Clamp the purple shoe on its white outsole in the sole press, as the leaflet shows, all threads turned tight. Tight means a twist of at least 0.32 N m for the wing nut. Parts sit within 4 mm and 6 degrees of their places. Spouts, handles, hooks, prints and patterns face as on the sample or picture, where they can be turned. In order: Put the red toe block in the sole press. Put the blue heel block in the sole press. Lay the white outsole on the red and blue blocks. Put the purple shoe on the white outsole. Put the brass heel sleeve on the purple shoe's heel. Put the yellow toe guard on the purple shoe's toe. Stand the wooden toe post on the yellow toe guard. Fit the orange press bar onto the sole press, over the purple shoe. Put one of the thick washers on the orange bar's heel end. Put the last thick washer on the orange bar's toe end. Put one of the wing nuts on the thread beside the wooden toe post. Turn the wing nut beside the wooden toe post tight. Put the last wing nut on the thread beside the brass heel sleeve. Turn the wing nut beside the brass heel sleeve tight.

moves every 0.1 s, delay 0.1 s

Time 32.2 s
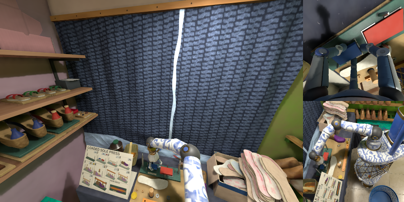C521 R507699401515599498530493405038t500472646i523513646m477514647e548605347 E487521

hold
R500503500500501500500
R499507499
R499508499500501499500
R500506499
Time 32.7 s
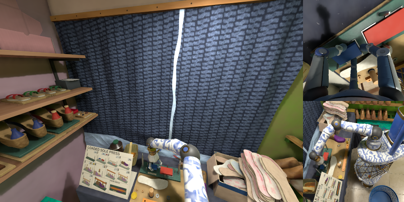C521 R506700401515599498529494405038t500472646i523513646m477514647e547606347 E487521

R499505499
R498505499
R499504499e502505500
R500502500
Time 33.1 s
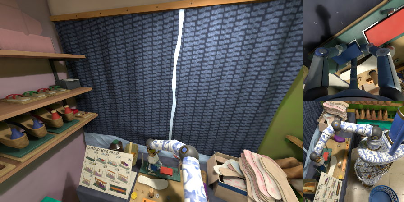C521 R506703401515599498529493404038t500472646i523513646m477514647e546607348 E487521

hold
R500500500
hold
hold
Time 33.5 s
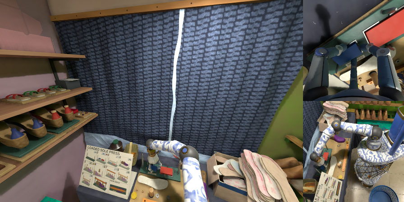C521 R506703401515599498529493404038t500473646i523513646m477515647e547608348 E487521

Rt500501500m500499500
Rt500501500m501500500
Rt500499500i501501500m499500500
Rt500499500i502501500m499500500
Rt500498500i503502500m498500500
Rt500497500i503502500m498500500
Rt500493499i505503500m493502499
Rt500495499m494502499
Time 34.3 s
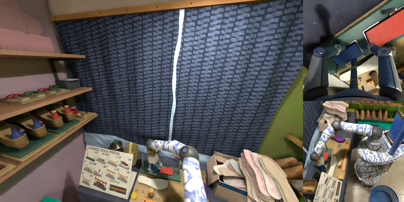C521 R506703401515599498529493404045t500469647i526515646m474517647e547608348 E487521

Rt500497500i504502500
Rm499500500
hold
hold
R500489499501503501500t500494500i506503500m495503500
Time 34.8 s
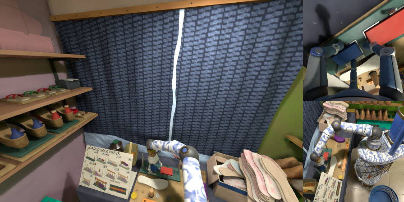C521 R506703401515599498529493404055t500465646i530518646m469518646e547608348 E487521

R498480495501506501500t500488500i510506500m489506500
R495479485502511502500t500484500i514508500m485508500
R491486474503517503500t500486500i513507500m487507500
R489492463503521504500
